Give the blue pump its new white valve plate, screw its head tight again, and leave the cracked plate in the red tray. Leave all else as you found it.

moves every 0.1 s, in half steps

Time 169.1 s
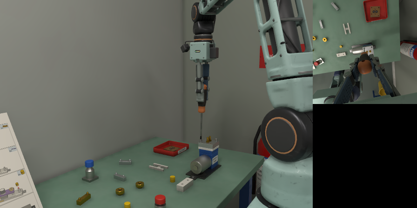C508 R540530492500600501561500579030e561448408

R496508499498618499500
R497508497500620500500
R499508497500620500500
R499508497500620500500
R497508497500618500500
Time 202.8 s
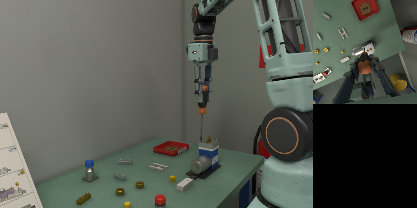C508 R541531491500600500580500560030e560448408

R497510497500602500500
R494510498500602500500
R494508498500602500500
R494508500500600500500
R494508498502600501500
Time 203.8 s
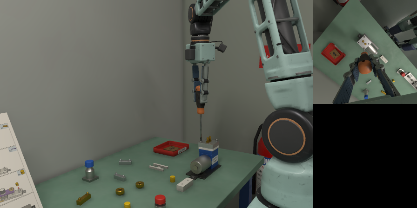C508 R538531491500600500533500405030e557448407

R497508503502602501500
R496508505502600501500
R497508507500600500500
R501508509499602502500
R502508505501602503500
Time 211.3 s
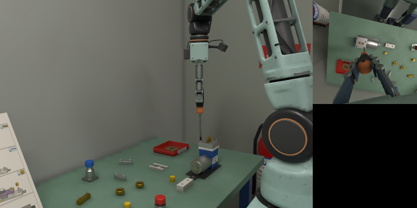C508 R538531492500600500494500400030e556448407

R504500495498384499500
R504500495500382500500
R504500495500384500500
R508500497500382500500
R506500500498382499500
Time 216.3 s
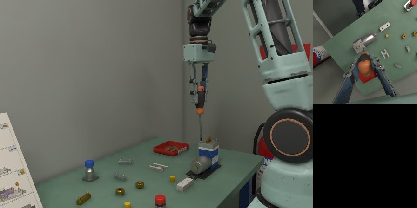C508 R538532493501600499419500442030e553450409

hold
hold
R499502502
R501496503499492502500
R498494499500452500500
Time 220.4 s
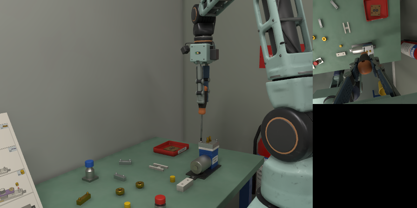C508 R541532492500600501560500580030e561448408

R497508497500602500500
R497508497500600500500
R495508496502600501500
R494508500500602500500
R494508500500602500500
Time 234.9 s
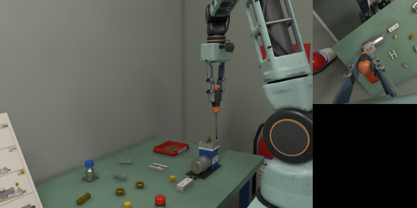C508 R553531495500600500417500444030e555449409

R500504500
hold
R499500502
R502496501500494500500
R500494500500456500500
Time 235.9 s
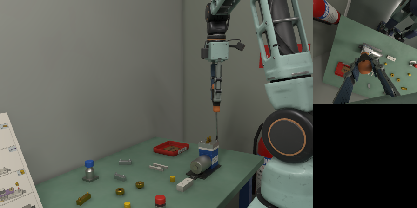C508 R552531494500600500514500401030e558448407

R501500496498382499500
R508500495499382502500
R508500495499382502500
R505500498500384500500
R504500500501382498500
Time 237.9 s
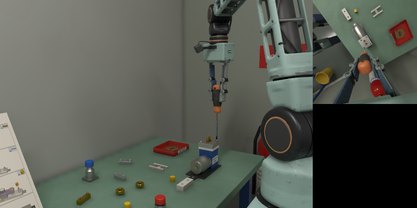C508 R555531495500600501448499586030e564448410

R504508495500614500500
R503508497498620499500
R501508496498620499500
R500508494500618500500
R500508496500618500500
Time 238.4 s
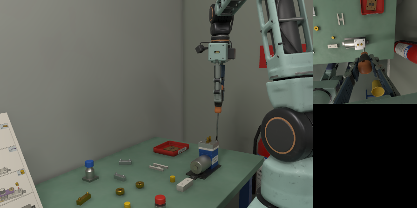C508 R555531494500600500553500585030e563448408

R498508495500620500500
R495508496500618500500
R494508498500620500500
R494508500500618500500
R495508502500620500500
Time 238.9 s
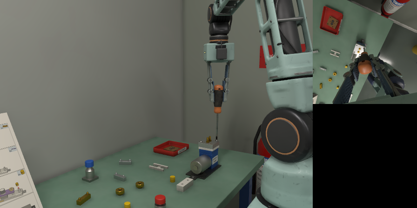C508 R554531493500600500599500490030e562448407

R495508502500618500500
R496508500502618501500
R497508503502620501500
R498508506500620500500
R498508506500620500500
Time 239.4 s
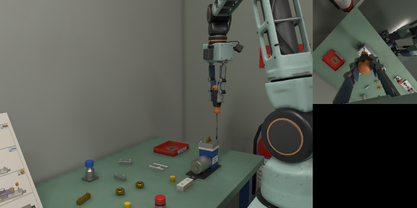C508 R553531494499600499535500407030e559448408

R496506505501618498500
R498506506501620498500
R497506507501620498500
R499506508501622498500e477504504
R499506508501614498500
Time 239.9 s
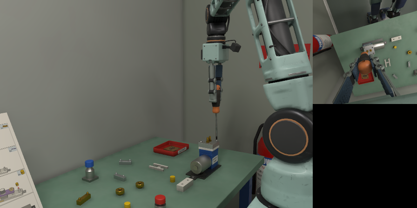C508 R553531495500600500432499427030e556449409

R502506505500576500500
R502506501502528501500
hold
hold
R499500502
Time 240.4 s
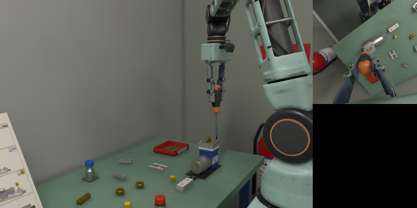C508 R553531495500600500417500444030e554449409

R497496501501492498500
R500494500500452500500
R499496497500408500500
R500498494500386500500
R499500491500382500500
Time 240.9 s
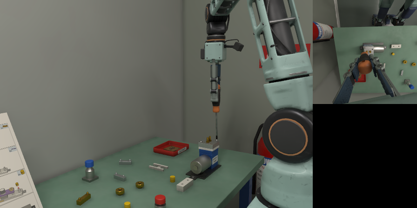C508 R552531494500600500473500404030e556449408

R501500492500382500500
R501500496498384499500
R503500497498382499500
R503500497498384499500
R507500494500384500500
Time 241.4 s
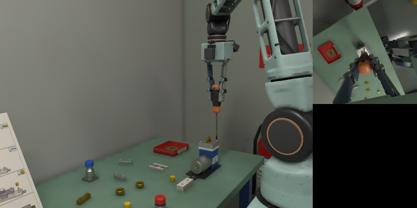C508 R553531493500600500574500433030e560448407

R506500496500384500500
R506498500500384500500
R505500504498384499500
R505500504498382499500
R507500503500384500500
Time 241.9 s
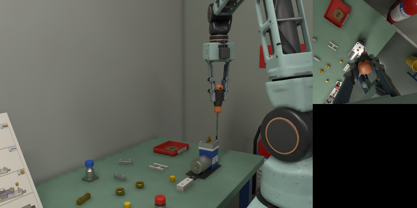C508 R555531493500600500594500535030e562448407

R505500504500382500500
R502500505500382500500
R502500505500382500500
R502500505500382500500
R500498506500382500500
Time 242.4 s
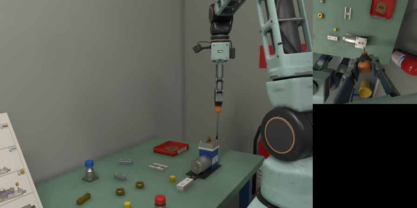C508 R556531495500600500509500600030e563448409

R497500507500384500500
R496500505500382500500
R494500504500392500500
R497502503500434500500
R500506500500486500500
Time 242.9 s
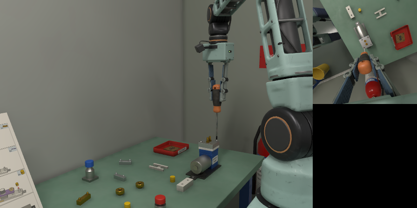C508 R554531496500600500432500573030e564448410

R503508499500546500500
R505510498500592500500
R504510495500614500500
R500510494501620498500
R498508493501620498500
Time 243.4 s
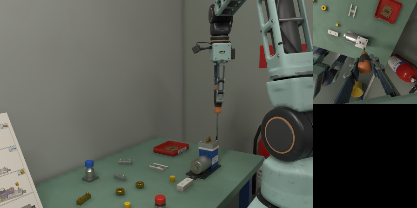C508 R555531495500600500514500599030e563448409

R500508494500618500500
R501508496499620502500
R499508497499620502500
R495508496500618500500
R493508497501620498500
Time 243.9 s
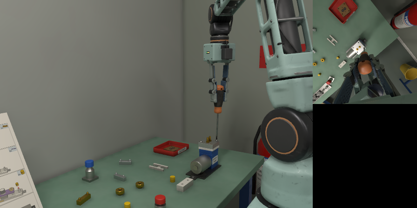C508 R555531493500600500595500531030e562448408

R496508500500620500500
R495508502500618500500
R496508500502618501500
R493508502503618499500
R497508503502618501500
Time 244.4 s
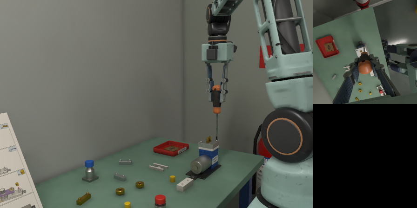C508 R553531493500600500570500429030e560448407

R497508507500620500500
R499508508500620500500
R497508507501620498500
R499508504503620499500
R500508504503618499500
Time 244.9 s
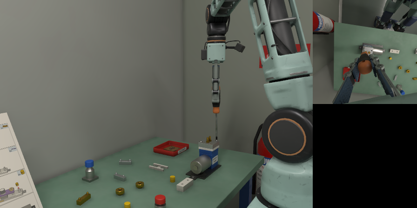C508 R552532494499600500467500406030e557449409

R500508506501618498500e480506503
R500506506501610498500e477506504
R500506504501570498500
hold
hold
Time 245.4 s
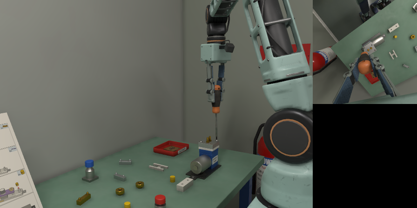C508 R553532495500600500418500443030e554450409

R501506503500502500500
hold
hold
R500500500
R499496497503492499500
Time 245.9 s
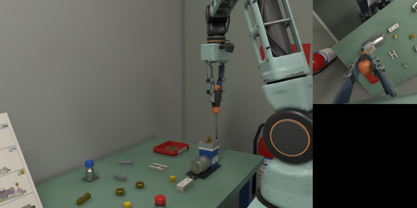C508 R553532495500600500418500443030e554450409

R496494499501452498500
R499494497500408500500
R500498494500386500500
R501500492500382500500
R500500494498384499500
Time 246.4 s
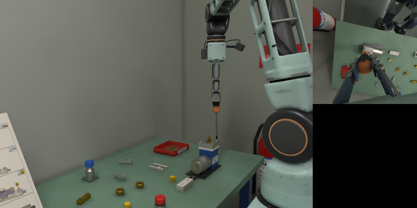C508 R552531494500600501494501400030e557449407

R501500496498384499500
R503500497498384499500
R507500494500382500500
R507500494500384500500
R505500498498384499500
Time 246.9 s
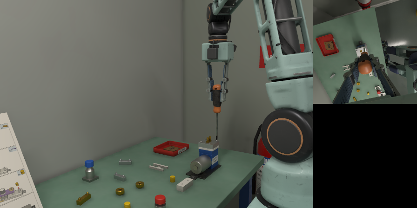C508 R554531493500600500586500450030e560448406

R506500502498382499500
R505500504498382499500
R506498500500384500500
R506500502500382500500
R505500504500382500500
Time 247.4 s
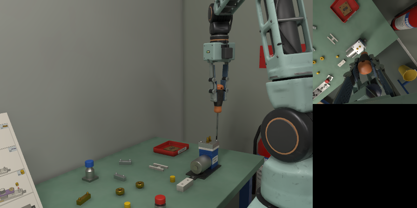C508 R555531493500600500589500546030e562448407

R504500506500382500500
R502500505500382500500
R502500505500380500500
R500500506500382500500
R498500506500384500500
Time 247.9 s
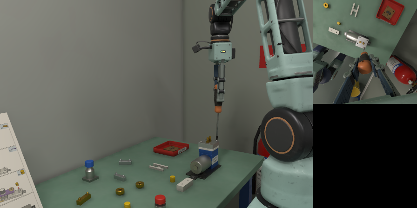C508 R555531495500600500488500599030e563448409

R495500507500382500500
R496500505500390500500
R497502503500432500500
R500506500500484500500
R503508499500544500500
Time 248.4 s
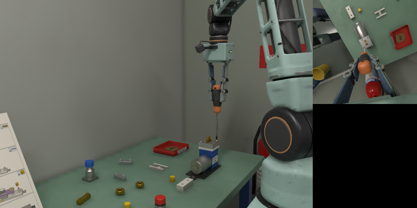C508 R555531496500600500436500577030e564449410

R504510495500594500500
R502508494501614498500
R503508493500620500500
R500508494500620500500
R500508494500618500500
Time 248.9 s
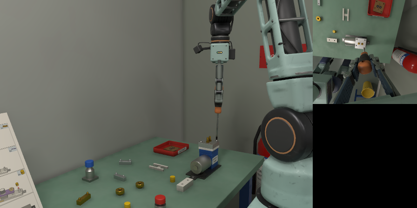C508 R555532494500600501525499597030e563448408

R497508497498618499500
R499508497499618502500
R494508498500620500500
R494508498500622500500
R496508500500618500500
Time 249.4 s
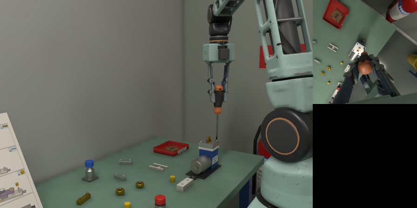C508 R554532493500600500599500510030e561448408

R496508500502618501500
R496508500502622501500
R496508500502622501500
R496508505500620500500
R498508506500618500500
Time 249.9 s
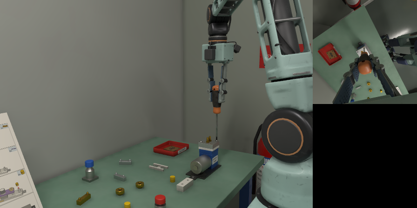C508 R553532493499600500562500422030e560448407

R495508507501620498500
R497508507501622498500
R497506507501620498500
R500506504503620499500e480504501
R500506504503618499500
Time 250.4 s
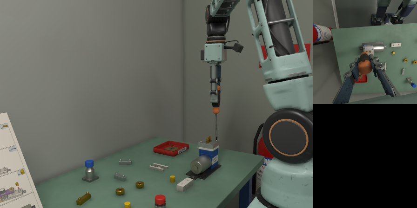C508 R552532495500600500448500415030e556449409

R500506504503612499500
R502506505500572500500
hold
R501506503500506500500
hold
